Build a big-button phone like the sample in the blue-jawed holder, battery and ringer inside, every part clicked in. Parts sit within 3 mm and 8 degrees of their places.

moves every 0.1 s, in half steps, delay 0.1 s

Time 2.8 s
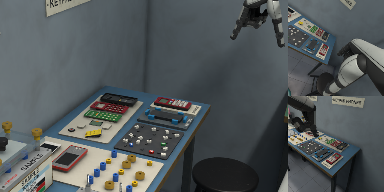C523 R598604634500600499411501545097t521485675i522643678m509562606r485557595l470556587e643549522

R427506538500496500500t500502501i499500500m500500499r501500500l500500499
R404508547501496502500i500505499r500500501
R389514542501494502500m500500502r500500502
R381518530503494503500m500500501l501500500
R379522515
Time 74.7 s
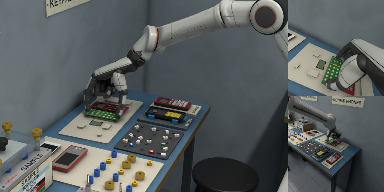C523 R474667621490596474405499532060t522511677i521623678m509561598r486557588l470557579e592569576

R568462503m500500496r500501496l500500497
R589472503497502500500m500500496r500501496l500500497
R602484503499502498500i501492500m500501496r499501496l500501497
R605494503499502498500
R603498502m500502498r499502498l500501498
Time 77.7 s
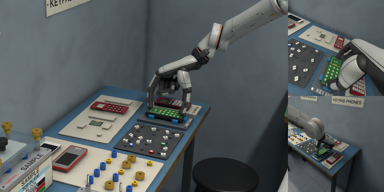C523 R527664623489596474407500537062t522510677i522624678m509563590r485560580l469559573e623551563

Rt500495500i500505500
Ri500506500
Rt500494500i500507500
Rt500493500i500508500
Ri500509499r501500500l499500500
Rt500491499i500510498
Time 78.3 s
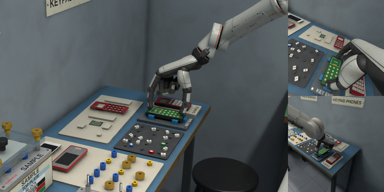C523 R527664623489596474407500537062t522510677i522623679m509563590r485560580l469559573e623551563

Ri500511498
R502498499t500490499i500501500
R504496499i500495501r499500500l501500500
R504492499t500491499
R503492497504500499500t499504500i499494500m500499516r500497514l502496512
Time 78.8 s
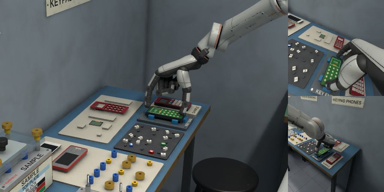C523 R527664623489596475407499537068t522507677i522631678m509563590r486560580l468559573e623551563

R502494496515500496500t499513500i499490500r500497514
R500498494521498490500t500514501i500488500
R499500493524498488500t500501500i500499500
R500500494525500489500t500504500i500496500m500500499r500500499l501501499
R500500494523500491500t500500499m499500500r500500501l501500500
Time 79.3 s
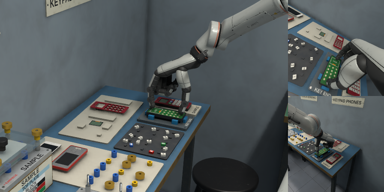C523 R528663623495599487407500536055t521514677i521618678m509562605r486557594l470555584e625550558

R500500497518498493500t500504500r500500501
Rm500500501r500500501l500500501
Rt500507500i500494500m501500498r500500498l500500499
R500502500t500501500i500499500m501500500r500500499l500501500
R500508500t500505500i500495500m500500499r500500498l500500499
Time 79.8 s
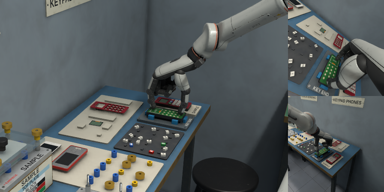C523 R528664623500600500407500536049t521518677i521614678m509562605r486557594l470555584e626549555

R503512500t500499500i500502500m500500501r500500501l500500501
R503518500i500503500
R502524499i500504500
R503530497
R503532497i500506500
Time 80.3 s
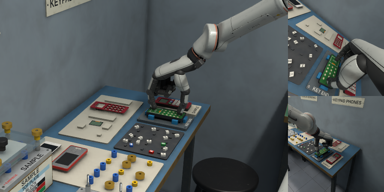C523 R527664624500600500407500536047t522518676i521611678m509562605r486557594l469555585e625549555

R503534497
Rt499500501i500506501
R503530497
R503524497i499507501
R503516497i499508501
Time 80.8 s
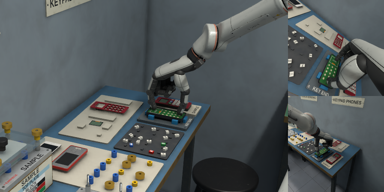C523 R528665624500600500407500536047t522519677i522612678m509562605r486557594l469555585e625549556

R502510496t498500500i499508500
R502506499t498499500i499508500
R502506499
Rt499498500
hold
Rt499497500i500506500
R500504500
R500500500
R500496500t499494500i500508500
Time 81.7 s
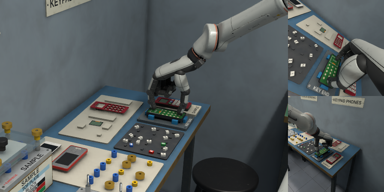C523 R528664624500600500407500536048t521519677i521615678m509562605r486557594l469555585e626549555

R500492500
R492484496t500501500i500506500
R479474494501500502500t501503500i500498500
R451474489501498504500i500494500
R416480482502496506500t501502500i500494500
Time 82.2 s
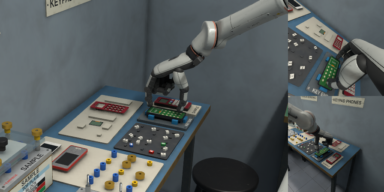C523 R525661623500600500407500536053t521517677i521621678m509562605r486557594l469555585e626549554

R397490477502496506500
R387492475502494509500
R388494476502494509500i500499500
R387496475502496509500
R389502474503496510500
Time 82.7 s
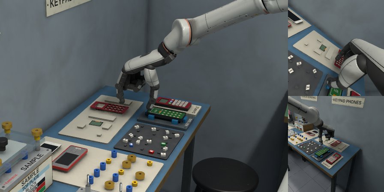C523 R498658618495600502405495531049t521518677i521615678m509562605r486557594l469555585e613553559

R390506475503496510500
R397512477502496512500
R414518481501496510500
R437522488
R461524491502498506500
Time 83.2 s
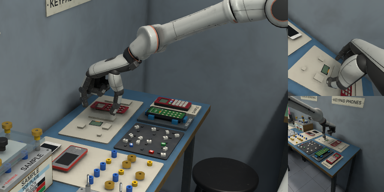C523 R469661612489599503404489527048t522519677i521615678m509562605r486557594l469555585e595562563

R481518496
hold
hold
R503498500
hold
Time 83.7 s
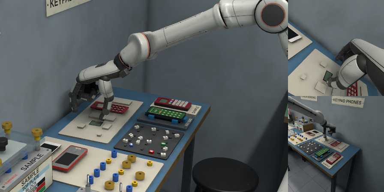C523 R463665610487599504404487526048t522519677i521615678m509562605r486557594l469555585e591565564

R501504502
R501510502
R501512502
R501512502
R503508500
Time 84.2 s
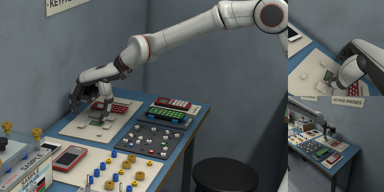C523 R463667611487599504404487526048t522519677i521615678m509562605r486557594l469555585e590566564

R502504499
R498500501
R494500502
R490502503
R487500503
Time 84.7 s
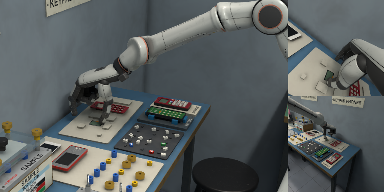C523 R462669611487599504404487526050t521517677i521615678m509562605r486557594l469555585e589567565

R485500504t500503500
R485500504t500504500
R485500504
R487500503t500504500
R491500502
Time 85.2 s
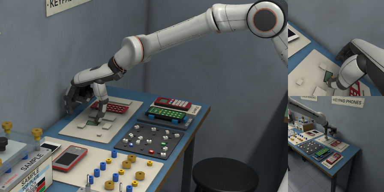C523 R458669612488599504404487526050t521517677i521615678m509562605r486557594l469555585e586570566

R498498501
R503494500t500504500
R504488499
R506484498500502500500t500503497i500494492
R510488497497502497500t501506490i501489482
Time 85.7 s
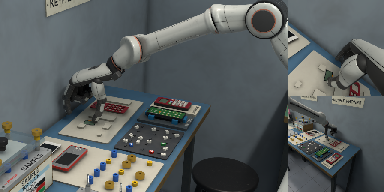C523 R457668612487599504404487526046t521520677i521615678m509562605r486557594l469555585e586570566

R513494494498502494500t502510481i502488480
R515496496498502494500t501506485i502491487
R513498494498502494500t500502491i501497495
R513500494499502493500t500505495i500497499
R513502494499500493500t501506496
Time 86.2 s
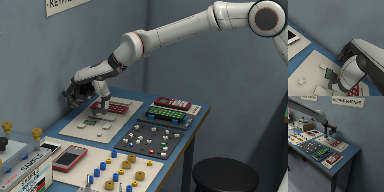C523 R461667611492600502405492529028t523531658i524599656m509562605r486557594l469555585e587568565

R513502494498500494500
R513506494498502494500
R513514494498502494500
R513522494499502493500
R513524494499502493500
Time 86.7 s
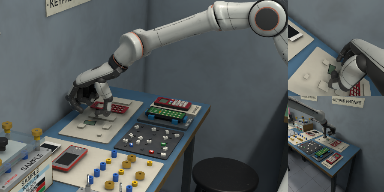C523 R464669609498600501405498530022t524536654i524597656m509562605r486557594l469555585e587568565

R510516494499500496500
hold
hold
hold
hold
R498502504500484500500
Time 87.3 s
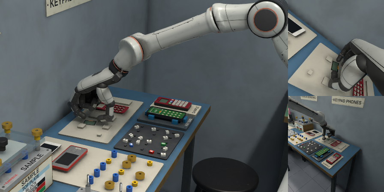C523 R466672608501600500405501530022t524536654i524597656m509562605r486557594l469555585e586569565

R494506508500472500500
R493508511500480500500
R495508510
R498510504498498501500
R501510502
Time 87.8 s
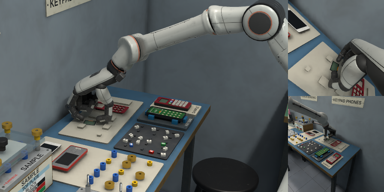C523 R464675610502600500401502517022t524536654i524597656m509562605r486557594l469555585e584572568

R503508500
R503506500t500502500i500497500
Rt500504500i500495500
hold
Rt501503500i501495500
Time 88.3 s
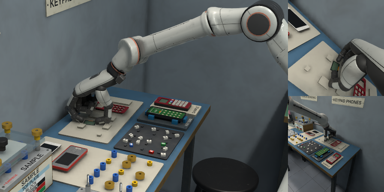C523 R464676610501600500401501517019t524538654i524595656m509562605r486557594l469555585e584573568

R504504499t500499500i500499500
Rt500501499i500497499m500500498r500500498l501500498
Rt500502499m500499495r500500496l501501496
R504500499t500503499i500496499r500500496
R504492499m500500495r500500496l501501496
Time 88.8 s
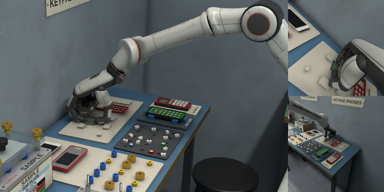C523 R464676610501600500401501517018t524539654i524594656m509562603r486557592l470556583e584573568

R508472501499504498500m500500495r500500496l501501497
R517448504500508500500r500500496l500501497
R532440510500522500500m500500496r500501496l500500497
R546448514498536501500m500501496r500501496l500501497
R551468514498542501500
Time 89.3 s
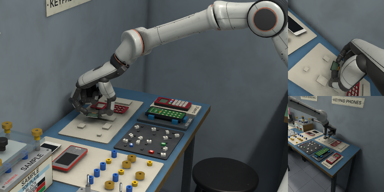C523 R468668611501600499403501525017t524539655i524594656m509561596r486557586l470557577e588568566

R551486514497546500500m500501497r499501498l500501498
R550494513497548500500
R551494514500550500500r499502498
R554492514500550500500
R560494515499554498500
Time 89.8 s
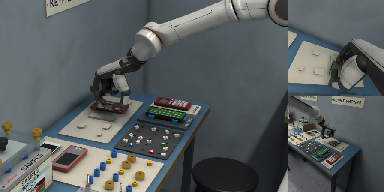C523 R482663615497600497426500568018t524539655i524594656m509563591r485559582l469558574e600558559

R564496517497558500500
R564500517500560500500
R564502517500560500500
R565504518500560500500
R565506518500560500500
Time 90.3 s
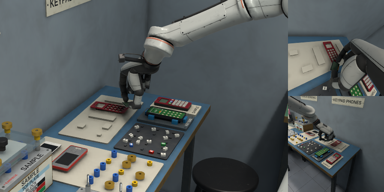C523 R497662619493600497468501595018t524539655i524594656m509563591r485560582l469558574e605556556

R564508517500560500500
R565510515500558500500
R558510513500552500500
R550512513500546500500
R536516509500534497500
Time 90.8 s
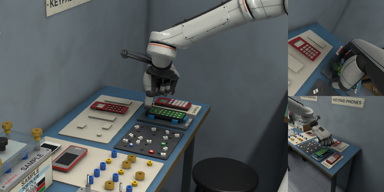C523 R514664624489599501521501598018t524539655i524594656m509563591r485560582l469558574e605555555

R526518506500522497500
R513512502500512497500
hold
R502500499500500500500
hold
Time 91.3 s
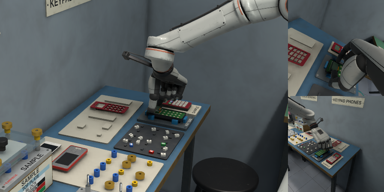C523 R519667626490599504540501592018t524539655i524594656m509563591r485560582l469558574e603557556

R503498500
R503498500500500503500
R507500502502500514500
R510500502502500521500
R508498501501500517500
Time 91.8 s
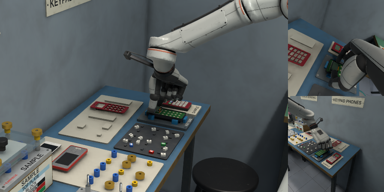C523 R519668626486599504539502592018t524539655i524594656m509563591r485560582l469558574e605556556

R503500500
R500502500
hold
R502502499
hold
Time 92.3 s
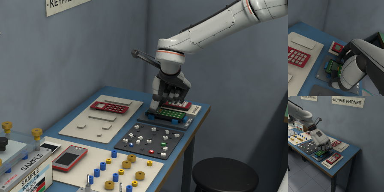C523 R520668626478598504539504592018t524539655i524594656m509563591r485560582l469558574e608554555

R503500500
R506498500
R504500499504500499500
R502500499506500498500
R502500499504500499500
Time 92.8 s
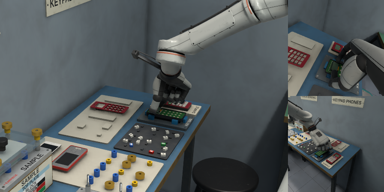C523 R520669626479598506539503592018t524539655i524594656m509563591r485560582l469558574e608554555

hold
hold
R502498499
hold
hold
R501496502497500500500
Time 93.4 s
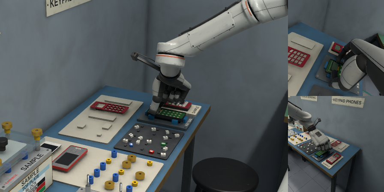C523 R520669626479598508539501592018t524539655i524594656m509563591r485560582l469558574e607554555

R500494500494500502500
R500494500494500502500
hold
R503500500
R503504500
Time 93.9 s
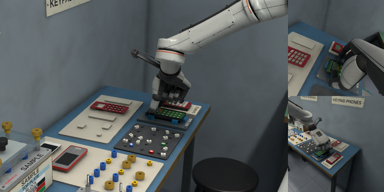C523 R520668626479598504539505592018t524539655i524594656m509563591r485560582l469558574e608554555

hold
R503500500
R504498499503500500500
R503498497506500498500
R502498499506500498500
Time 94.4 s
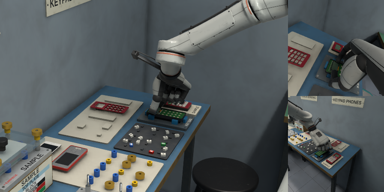C523 R520669626479598506539503592018t524539655i524593656m509563591r485560582l469558574e608554555

hold
hold
hold
hold
Rt500503500i500498500
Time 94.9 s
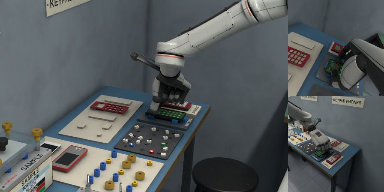C523 R520669626480598507539501592014t524541654i525591655m509563591r485560582l469558574e607554555

R504500499i500498500
Rt500503501i500497502m500499514r500497512l501497510
Rt500503501i500497502
Rt500504500i500496501
Rt500504500i501495500
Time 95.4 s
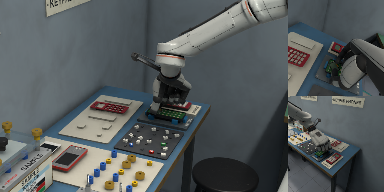C523 R520669626480598507539501592008t524545655i525587657m509561604r486557592l470555583e607554555

Ri501494500
Rt500503500i500495500
Rt500503500i500494500
Rt500504500i500494500
Rt500504500i501494500
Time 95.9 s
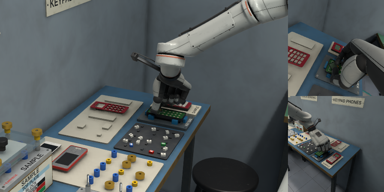C523 R520669626480598507539501592000t524550655i526579657m509562605r486557593l470555584e607554555

Rt500504500
R503494500500494500500t500497500i499509499
R503486500502482499500t500490500i498515499
R504484502500466497500t500487500i498516499
R503490503502452496500t500491500
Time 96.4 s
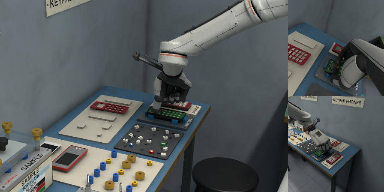C523 R520668626480598506530500595006t524547655i525587656m509562605r486557593l470555584e609553554

R501496502502444496500
R501496502502442496500
R501496502503442497500
R501498502503442497500
R501496502503448497500
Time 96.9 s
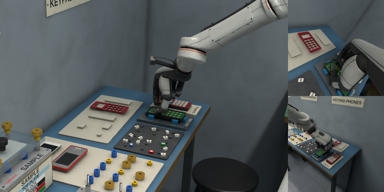C523 R520667626484599497477499597016t524540655i524593656m509562605r486557593l470555584e619550553

R501496502503458497500
R501496502502466499500
R501498502502470499500
R501498502502472499500
R501498502502474499500
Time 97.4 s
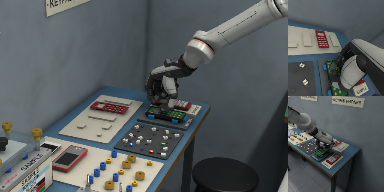C523 R520667626489599494443499582016t524540655i524593656m509562605r486557593l470555584e622550554

R501498502500474500500
R501498502500474500500
R500498500502474499500
R502498499502474499500
R502498499503472500500
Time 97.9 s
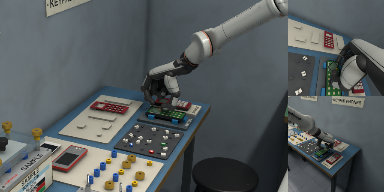C523 R520667627492599493425499566016t524540655i524593656m509562605r486557593l470555584e622550557

R502498499503472500500
R502498499503470500500
R502498499503466500500
R502498499503460500500
R500498500504452502500
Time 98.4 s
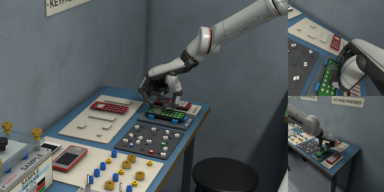C523 R521667626495600494409498541016t524540655i524593656m509562605r486557593l470555584e621551560

R501500502504446502500
R502500499503442500500
R502500499504442499500
R503500500506442500500
R504500499503448500500
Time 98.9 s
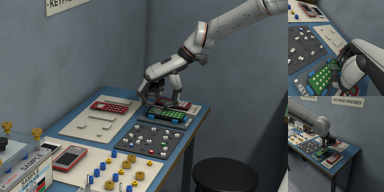C523 R520667627497600497401497489016t524540655i524593656m509562605r486557593l470555584e616555568

R504502499502454499500
R504504499502464499500
R504506499502476499500
hold
hold
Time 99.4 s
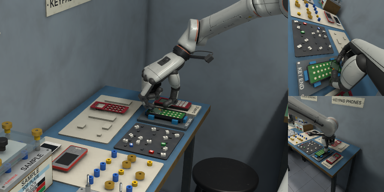C523 R521668627497600499410497456016t524540655i524593656m509562605r486557593l470555584e611559576

hold
R497502500
R492504499
R493506498
R496506498
R499504498
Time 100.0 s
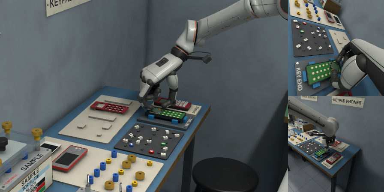C523 R519669627498600498410497456016t524540655i524593656m509562605r486557593l470555584e609560577

R502502499t500506500i500498500
Rt500508500i500495501
hold
Rt500499500i500499500
Rt501501498i501497498m500500499r500501499l500500499
